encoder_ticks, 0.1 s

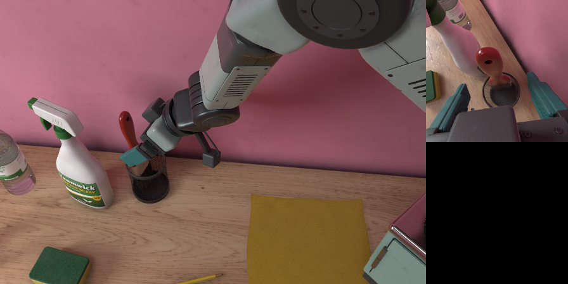R joints 44 45 -24 116 -29 -23 40, 262 -540 968, 30 -58 -76, -89 -45 -1, 91. Camera 476 -59 1583, -39 -50 -77, -78 63 0
2549,2561,1781,3370,1714,1782,2507,91

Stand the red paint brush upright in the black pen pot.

2541,2489,1776,3423,1700,1803,2499,94
